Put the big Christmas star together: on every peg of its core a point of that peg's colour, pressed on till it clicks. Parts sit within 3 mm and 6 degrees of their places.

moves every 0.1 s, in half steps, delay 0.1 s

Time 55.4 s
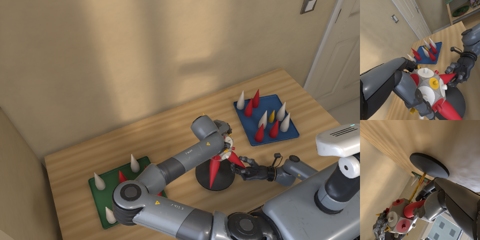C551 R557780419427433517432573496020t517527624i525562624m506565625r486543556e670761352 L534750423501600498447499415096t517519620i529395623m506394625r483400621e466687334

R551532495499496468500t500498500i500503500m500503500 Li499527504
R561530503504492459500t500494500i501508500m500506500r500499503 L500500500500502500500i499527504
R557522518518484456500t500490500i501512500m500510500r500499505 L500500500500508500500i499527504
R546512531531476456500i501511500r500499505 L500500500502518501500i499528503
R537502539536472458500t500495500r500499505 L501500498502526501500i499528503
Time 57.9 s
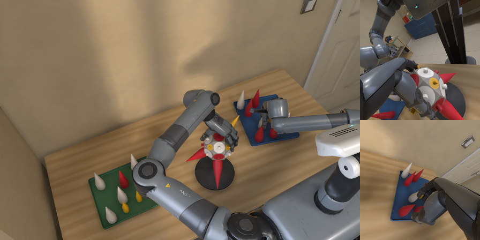C551 R589770469499600499522501598044t517516624i526577625m506577624r487540566e672716420 L532751422498600499405498530096t515518620i529396623m506394625r483400622e476695355

Li501525504m501521501r502505501
Li501525504m501521501r502505501
Lt493480503i501526504m501521501r502505501
Lt494480503i501526504m501521501r501505501
Li501525504m501521501r501505501
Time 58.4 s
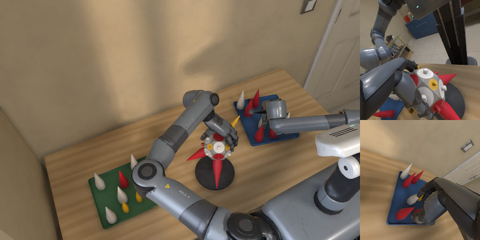C551 R590771469500600500521500598044t517516624i526577625m506577624r487540566e672716420 L533751422498600498405499530096t513518619i529396623m506394625r483399622e476695355

R502508501t500504500i500497500m500497500 Lt495480503i501525503r501505501
R502534501t500505500i500495500m500496500e496508499 L503500503502498501500t496480503i500525503r501505501
R499564502497500501500t500505500m500496500e492520497 Li500525503r501505501
R499582502t500505500i500495500m500496500e489532494 Lt497480503i500525503
R500584500t500504500i500495500m500496500e488536493 Li500525504
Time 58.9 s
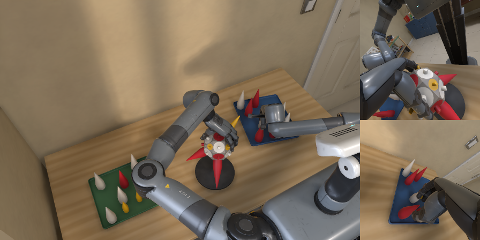C551 R590783470500600499521501598034t517522624i526572625m506573624r487540566e671720419 L533751422498600498405499530096t513518619i529396623m506394625r483399622e476695355

R500566500t500504500i500495500m500496500 Lt498481504i500525504
R502546501t500504500i500495500m500496500 Li500525504
R502522501t500505500i500495500m500496500 Lt499481504i500526504
Rt500505500i500495500m500496500 Li500525504
Rt500500499i500501500m500496500 Li500525504
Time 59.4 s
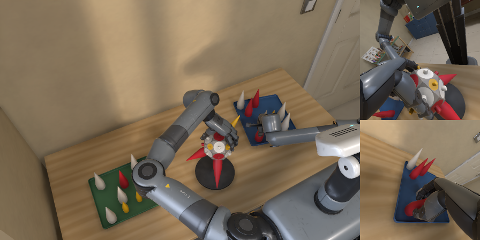C551 R590794470500600499521501598023t517527624i525565625m506567624r487540566e669725418 L533751423498600498405499530096t513519619i529396624m506394625r483400622e476695355

Rt500501499i500499499m500501500 Li500525503r500504501
Rt501513497i499493498m500496498r500500499 Lt499480503i500526503
Rt502523494i499488497m500492497r500500497 Lt499481504i500526504
Ri499489497m500491497 Lt499481504i500526504r500504501
Rt502519494r500500497 Li500526504
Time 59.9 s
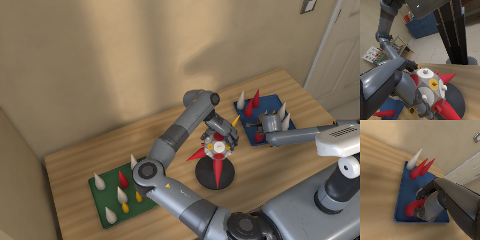C551 R590794470500600499521501598019t516529623i525564625m506566624r487540564e669725418 L533751423498600499405499530096t514519619i529397624m506394625r483400622e476695355

Rr500500497 Lt499480504i500525503
Rr500500497 L500500500502500501500i500525503
R500494500r500500497 Lt500480504i500525503
R500472500 Li500525503
R500446500r500501497 Li500525503r500503500
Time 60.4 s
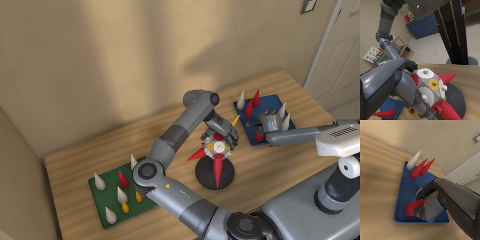C551 R590791470500600499521501598019t516529623i525564625m506566624r487540560e670724418 L533751423499600499405499530096t515519619i529397624m506395625r483400622e476695355

R500418500496502505500 Li500525503r500503500
R502400501489504513500e524448504 Li500525503
R506406502478510526500t503520494i499488497m500490496r500501499e535438498 Li500525503r500504501
R506420500469514538500t503523492i499487496m500489495r500501499 Li500525503m499520500r500504501
R503438491465516545500t504525491i499485495m500487495r500501499 Li500525503m499520500r500504501
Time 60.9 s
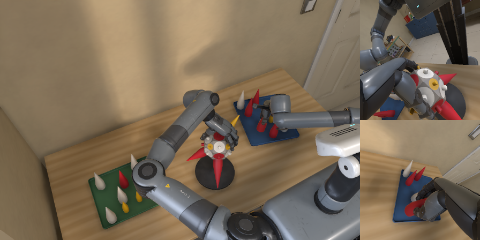C551 R590770470485598489525515596019t516529623i525564625m506566624r487542557e675714418 L533751423499600499405499530096t515519619i529397624m506395625r483401622e476695355

R498456476462516546500t504527490r500501499 Li500525503m499520500r500503501
R494478464462516548500 Li500524503r500503500
R492496459463516548500m500487494 Li500524503r499502500
R490510458464516547500 Li500524503r499502500
R490516458464516547500 Li500524503r500503501
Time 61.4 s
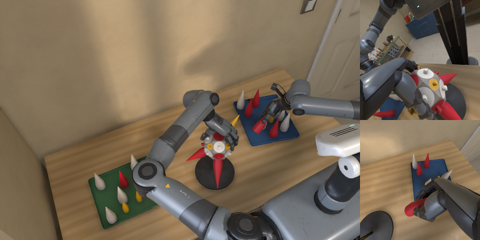C551 R586762460439570462520560577019t516530623i525564625m506566624r486543556e688705409 L533751423499600499405499530096t516520619i529398624m506395625r483401622e476695355

R490518458462516546500 Li500524503r500504501
R490520458462516546500 Li500524503r500503501
R490522458463516548500 Li500524503m499519500r499502500
R490524458463516548500 Li500524503m499519500r499502500
R487524459464516547500 Li500524503m499519500r499502500
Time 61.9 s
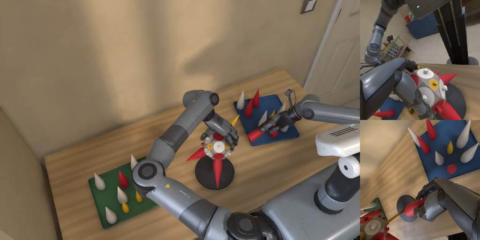C551 R582766448412521458496587550019t516530623i525564625m506566624r486543556e694710400 L533751423499600499405499530096t516520619i529398624m506396625r483401622e476695355

R485524459464516547500 Li500524503m499519500r499503501
R484524456462516546500t504523492i499487495m500489495 Li500524503m499519500r499503501
R481524453462516546500t503520494i499488496m500490496 Li500524503m499519500r499503500
R477526451464516547500t503518494i499489496m500491496 Li500524503m499519500r499502500
R475530451465514545500 Li500524503m499519500r499502500
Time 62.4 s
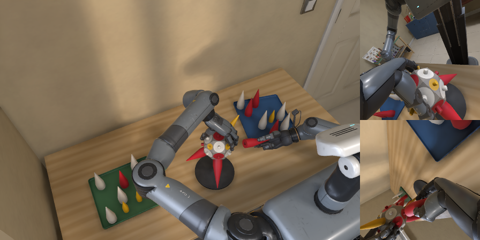C551 R578771438408473472466591524019t517529623i525564625m506566624r486543556e694728388 L533751423499600499405499530096t516520619i529398624m506396625r483401622e476695355

R469532451465514545500 Li500524503m499519500r499503501
R461536450467516545500 L501498498i500524503m499519500r499503501
R451538454468514542500 Li500524503m499519500r499503501
R441538464473510535500 Lt500480505i500524503m499518501r499502500
R442526479484506520500 Li500523503m499518501r499502500
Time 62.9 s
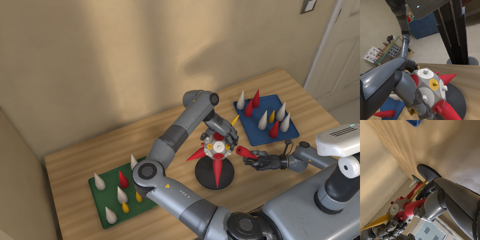C551 R568779427426433499433574504019t517529623i525564624m506565624r486543556e680754367 L533751423499600499405499530096t516520619i529398624m506396625r483401622e476695355

R452514491495502507500 Li500523503m499518501r499502500
R474506497t503521494 Li500523503m499518501r499503500
Li500523503m499518501r499503500
Li500523503m499518501r499503500
Li500523503m499518500r499503501
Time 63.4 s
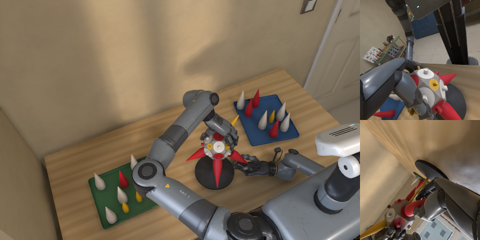C551 R560782425430428503428570502019t517529624i525564624m506565624r486543556e670761365 L533751423499600499405499530096t516520618i529398624m506396625r483402622e476695355

Li500523503m499518500r499504501
Li500523503m499518501r499503501
Li500523503m499518501r499502500
Li500523503m499518501r499502500
Li500523503m499518500r499502500
R501496504501498498500 Li500523503m499518500r499503500
R500494506503498497500 Li500523503m499518500r499503500
R496492505503498497500 Li500523503m499518501r499503501
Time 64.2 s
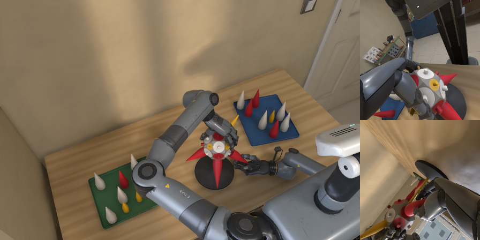C551 R560782426429429502429571503019t517529624i525564624m506566624r486543556e670760366 L533751423499600498405499530096t516521618i529398624m506396625r483402622e476695355

R493490502 Li500523503m499518501r499504501
R492490499 Li500523503m499518501r499503501
R492492499 Li500523503m499518500r499502500
R492492499e503498510 Li500523503m499518500r499502500
R492490499 Lt499479505i500523503m499518500r499502500
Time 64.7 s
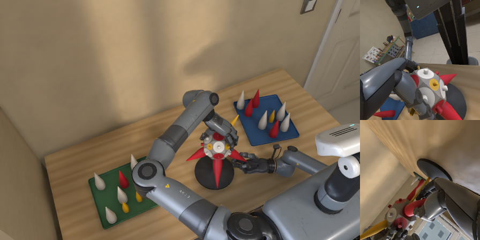C551 R558780426429430501430571502019t517529624i525564624m506566624r486543556e671760367 L533751423499600499405499530096t516521618i529398624m506396625r483402622e476695355

R494490500 Li500523503m499518501r499503500
R492492497 Li500523503m499518501r499503500
R492492497 Li500523503m499518500r499503500
R492490499 Li500523503m499518500r499503501
R492490499 Li500523503m499518500r499504501
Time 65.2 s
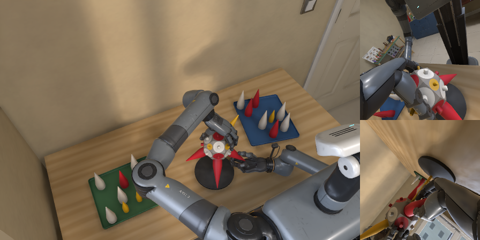C551 R556778426428430501430572502019t517529624i525564624m506565624r486543556e671760369 L533751423499600498405499530096t516521618i529398624m506396625r483402622e476695355

R490486498t503524492i499487496m500489496 Li501523503m499518501r499504501
R487484500t503526490i499485495m500487495 Li501523503m499518501r499502500
R484480498t503527490 Li501523503m499518501r499502500
R499500497500500500500 L499500497500500500500i501523503m499518500r499502500
R501500498t503528490i499486496m500488496 Li501523503m499518500r499503500
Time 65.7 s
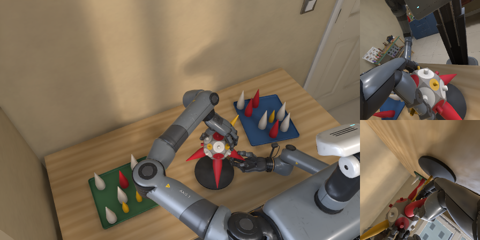C551 R556778426428430501430572502019t516529623i525564624m506566624r486543556e671760369 L533751423499600498405500530096t517521618i529398624m506396625r483402622e476695355

Lt498479505i501523503m499518500r499503500
Li501523503m499518500r499503501
Li501523503m499518500r499504501
Li501523503m499518500r499504501
Li501523503m499518500r499502500
R501500498501500503500 Li501523503m499518500r499502500
R504502499 Li501523503m499518500r499502500
R504504499t504526490i499486495m500488495 Li501523503m499518501r499503501
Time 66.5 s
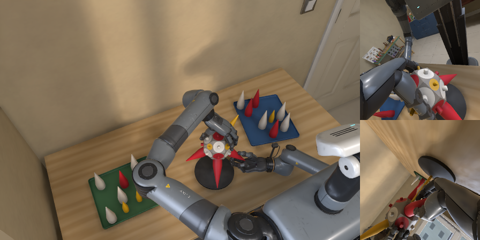C551 R556778426429430501430571502019t516530623i525564625m506566624r486543556e671760369 L533751423499600498405500530096t516521618i529398624m506396625r483402622e476695355

Rt503525491 Li501523503m499518501r499503501
Rt504527489m500487494 L501500498i501523503m499518500r499503501
Li501523503m499518500r499502500
Rt503525491i499487495m500488495 Li501523503m499518500r499502500
R504502499t501511497i500494498m500495498 Li501523503m499518500r499502500
R503500499t500499500i500501500m500501500 Li501523503m499518501r499503500
R513508498498500493500t500499500 Li501523503m499518501r499503500
R529522498500500483500t500498500i500501500m500502500 Li501523503m499518500r499503500
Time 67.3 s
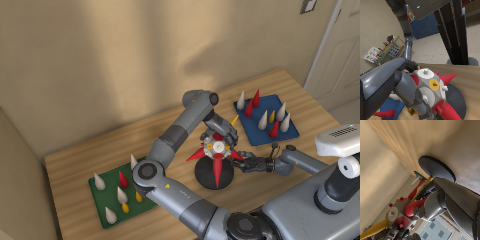C551 R556778426428430501430572502022t516528624i525565625m506567625r486543556e671760369 L533751423499600498404500530096t516521618i529398624m506396625r483402622e476695355

R547530504502500471500t500498500i500502500m500502500 Li501523503m499518500r499504501
R564530517502498458500t500495500i501505500m500505500r500499502 Li501523503m499518500r499504501
R561514537508492450500t500490500i501510500m500510500r500499505 L499500497i501523503m499518501r499504501
R546492555513488445500t500490500i501510500r500500506 Li501523503m499518501r499503500
R533476569518484445500m500505500r500499505 L501500498500498500500i501522503m499518500r499502500
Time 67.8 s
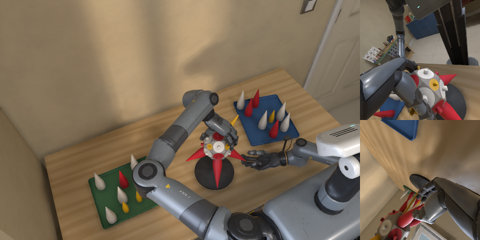C551 R570784433407465494465593505039t516519624i526574625m506576625r487542561e689738385 L533751423499600498405500530096t516521618i529398624m506396625r483402622e476695355

R527472578522480444500r500499505 L501500498502492501500i501523503m499518500r499502500
R522472580526478446500 L501500498502488501500i501522503m499518500r499504501
R520474581528478446500r500499503 L501498498500482500500i501522503m499518500r499504501
R516476580530478447500 L502498501502478501500i501522503m499519500r499504501
R513476577532476448500 L502500501502476501500t506480505i501522503m498519500r499505501
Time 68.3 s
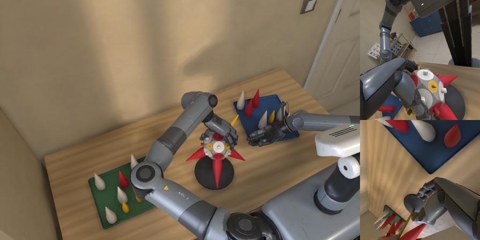C551 R575779452404513474507597523045t516516624i526577625m506577625r487541566e688715406 L532751422499600497402500522096t509520618i529398624m506395625r483400622e475695353

R510476572532476448500 L503498503502476501500i501522503m498519501r498505501
R507478569532478448500 L501498503502478501500t509480506i500522503m498519501r498505501
R505480568532480448500 L499500502503490499500i500522503m498519501r498505501
R502480566532480448500e441492547 L499500502502504501500t508482505i500520503m498517500r498504501
R500482566532480448500 L500500500502506501500t503492503i500509502m499508501r499502500
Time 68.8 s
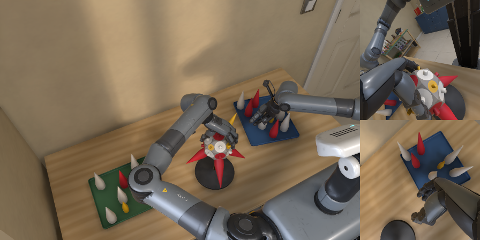C551 R579774474434569470545569557045t516516624i526577625m506577625r487540566e673709421 L533751423499600497401500516096t512520618i529398624m506395625r483400622e474695352

R501482568534480448500 L498498499t497500500i500499500m500499500r500499500
R500484570534480448500 L499496497t495501499m500498500r500498500
R501486575534482448500 L499494497t496501498i500499500m500498499r500497500
R501488581533484450500 L501486498t498502498i500499500m500498499r500497500
R502494584528486453500 L500476500t500502498i500498500m500497498r500496499
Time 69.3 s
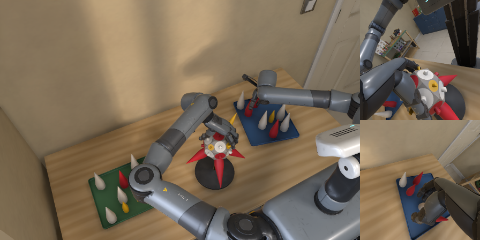C551 R582769496479597489556521580045t516516624i526577625m506577625r487540566e654708431 L533749422499600498401500516096t509524615i529395623m506392624r482397622e474695351

R501504575522488461500 L500462500t504507497i501488494m500490493r499489495e498480499
R500514558513492475500 L501446498t506508494i502486491m500487492r498485492e499472497
R503516533507496488500 L503436499t506505498i502487492r499489494e501468498
L503436499t504500501i501494495m500495497r499492494
R501506498 L503446499t502497504
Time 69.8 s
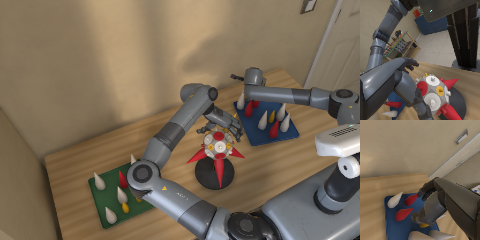C551 R583771510500600500554500584045t516516624i526577625m506577625r487540566e642709434 L533737422499600498401500516096t515531611i531380615m506379616r481382615e474689351

L503462499r500497498
L500480500t501499501
L498494499
R496502499
hold
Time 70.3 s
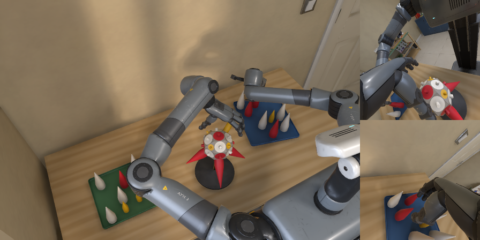C551 R583771510500600500554500584045t516516624i526577625m506577625r487540566e642710434 L533730422499600498401500516096t517525616i531380614m506378616r481379612e474686351

Lt500503498
hold
hold
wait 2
L502498501
hold
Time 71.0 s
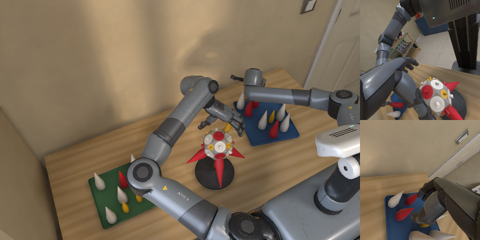C551 R583771510500600500553500584045t516516624i526577625m506577625r487540566e642710434 L533730422499600498401500516096t517528615i531380614m506378616r481379612e474686351

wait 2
Lt500499500i500501501
Lt500496502i499505504m500503502r501511504
Lt500491505i499509507m500508506r505551501
Lt500488506i499512508m500512508r506575474
Lt500489505i499511506m500512507r505563454
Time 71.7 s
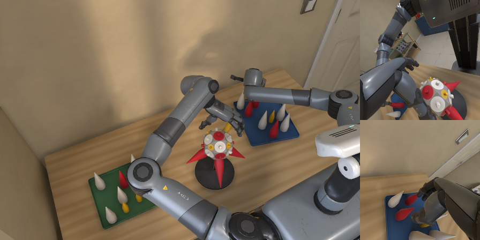C551 R583771510500600500553500584045t516516624i526577625m506577625r487540566e642710434 L533729422499600498401500516096t517522618i530385619m506383619r484413617e474686351

Li499507503r502530460
hold
Lr500501493
Lt500498501i500503501m500501500r500500494
L481500493t500494502i499511501m500507500
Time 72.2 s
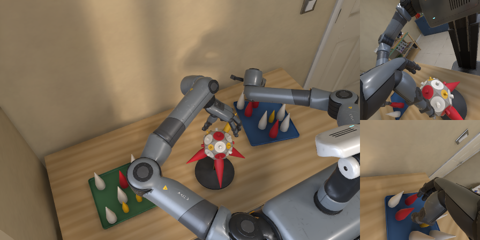C551 R583771510500600500553500584045t516516624i526577625m506577625r487540566e642710434 L533729422499600498401500516096t517513622i529394623m506393625r487460570e474686351

L452502485500496500500t500489502i498516501m500512500
L422504476500492500500t500490501m500512500e472494447
L399504468500488500500t500489500i499511500m500512500
L387508466502486501500t500490500i499512500m500512500
R501500498 L381512464502482501500t500489500i499511500m500512500
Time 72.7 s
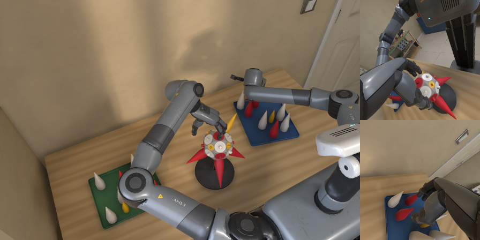C551 R583771510500600500553500584045t516516624i526577625m506577625r487540566e642709434 L518730418499600498401500510075t517500624i527412625m506407625r487460567e469686341

L381518465500480500500t500488500i500505500m500512500e480496431
L383520466500478500500t500490500i500503500m500505500e486494440
L383524466500476500500t500501500i500501500m500501500e489498441
L381528464500474500500t500494499i500506499m500504499r500500499e492498450
L381532464500474500500t500499500i500501500m500503500r500500501
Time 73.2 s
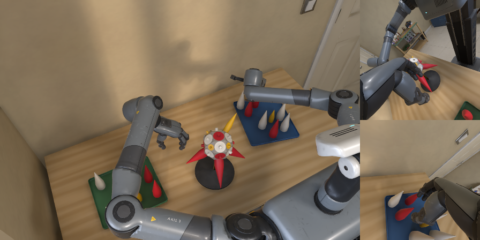C551 R583771510500600500553500584045t516516624i526577625m506577625r487540566e642709434 L485735408500600500400500491049t517486624i526422625m506420625r487460567e463686322

L385536465499476502500t500494500i500503500m500503500r500500499
L388542468499476502500t500499500i500498500m500499500r500500501
L390548469500476500500m500499500
L392558470502478501500i500498500
L398566470501480503500e497522508
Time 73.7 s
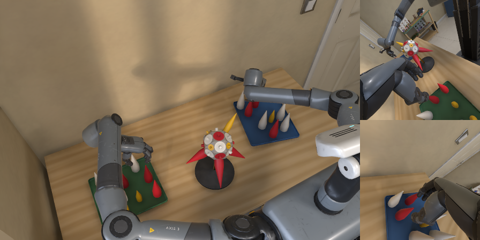C551 R583771509500600500553500584045t516516624i526577625m506577625r487540566e642709434 L451747397501600500406501466044t517483624i526424624m506423624r487460567e462690314

L412576473499484502500e500528517
L429582479499486502500e502536524
L453578487499490502500e503534522
L479562494e503530516
Re499494502 L494538500502498501500e503518510
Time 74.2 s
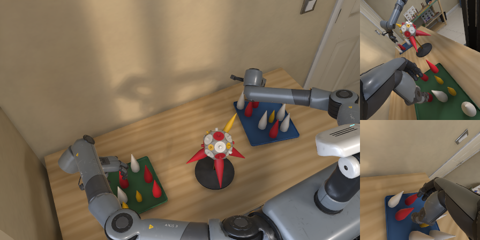C551 R583771509500600500553500585045t516516624i526577625m506577625r487540566e642710434 L431768391500600500411500454044t517483623i526423624m506423625r487460567e463699320

hold
hold
L503500499
hold
hold
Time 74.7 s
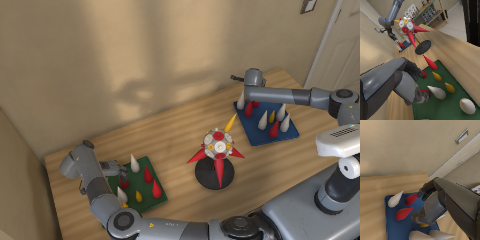C551 R583771509500600500554500584045t516516624i526577625m506577625r487540566e642709434 L431771391500600501412500453044t517483623i526423624m506423625r487460567e463699320

hold
L506530496t500499500i500501500m500501500
L513564494t500495500i500505500m500505500
L510586495497500501500
L503588497t500496500i500504500m500505500
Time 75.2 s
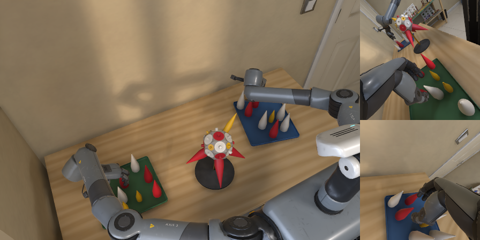C551 R583771509500600500553500584045t516516624i526577625m506577625r487540566e642709434 L432778390500600500412500453042t517482624i526425624m506424625r487460567e463702320

L503574499500500500500t500496500i500504500m500505500
L502550501i500504500m500505500
L502524501t499496500i500504500m500505500
Lt499496500i500504500m500505500
Lt500496500i500504500m500505500
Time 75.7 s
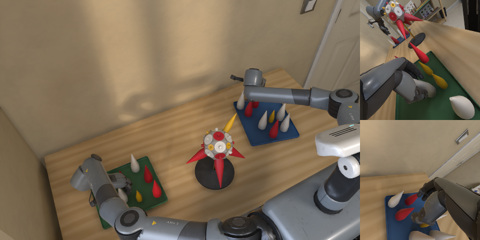C551 R583771510500600500553500584045t516516624i526577625m506577625r487540566e642709434 L433795390500600500412500453027t517476624i525432624m506433625r487460567e465712326

Lt500496500i500504500m500505500
Lt500501500i500504500m500500499
Li500504500m500499499
Lt500498499i500500501m500501499
Lt501486497i500503499m500507499r500500498
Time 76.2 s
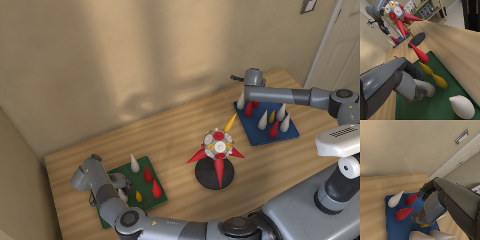C551 R583771509500600500553500584045t516516624i526577625m506577625r487540566e642709434 L433795390500600500412500453024t516476624i525437625m506435624r487460567e465711326

Lt502478494i499507497m500511497r500500497
Lt502481495m500509497
L500496500t502480494i499509497m500511496r500500497
L498474499t502480494m500511495r500500497e495478492
L498446499t502479494i499510497m500512495r500500497
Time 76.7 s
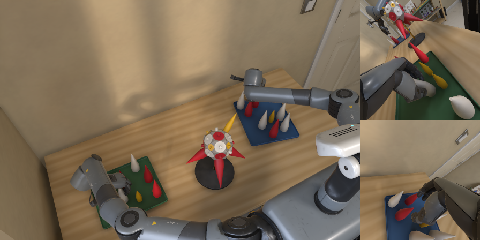C551 R583771509500600500553500584045t516516624i526577625m506577625r487540566e642709434 L433794390500600500411500453020t517472623i525437624m506436625r487460563e465710325

L501414498499498497500t502478493r500500497
L503390499498496495500t502477493m500513495r500500497
L500376500495488492500t502475492i499511496m500514494
L501372503493480485500t503473490i499513495m500515493r500499497e495446485
L510374508490474480500
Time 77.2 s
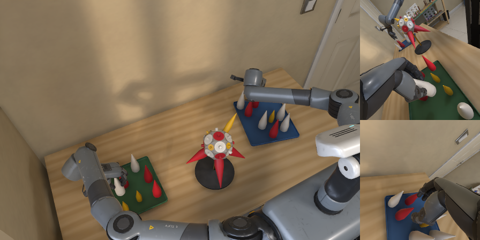C551 R583771509500600500553500584045t516516624i526577625m506577625r487540566e642709434 L433766390504600497415502447019t517472623i525437624m506436625r487460559e462696317

L524380517488470474500
L546394527487466472500r500499499
L566408536487464472500
L582426543486462469500
L589442547486460469500e502474477
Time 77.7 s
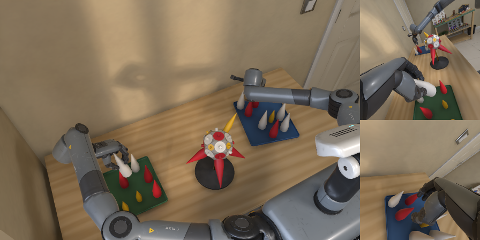C551 R583771509500600500553500584045t516516624i526577625m506577625r487540566e642709434 L445737397530595492437513423019t517471623i525437624m506436625r487458557e463687312

L594454551486460469500e504472478
L599460551486460469500
L602468552486462469500
L605474551487464472500
L609482552488466474500
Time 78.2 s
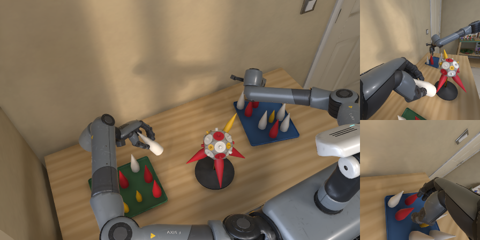C551 R583771509500600500554500584045t516516624i526577625m506577625r487540566e642709434 L473725411557582495474513404019t517471623i525437624m506436625r487458557e463682308

L611490551491470478500
L608510541493476483500e501490509
L599526532494482487500
L575534521496488492500m500516492r500499500
L548534509
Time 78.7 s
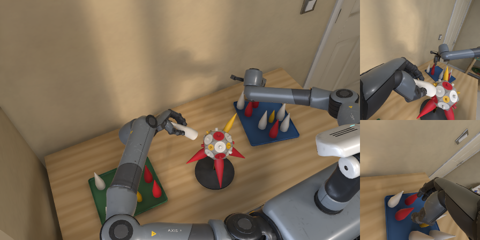C551 R583771509500600500554500584045t516516624i526577625m506577625r487540566e642709434 L502726423571571503497507400019t517471623i525437624m506436625r487458557e463681310

L523522502503498499500
L506508500
hold
hold
hold
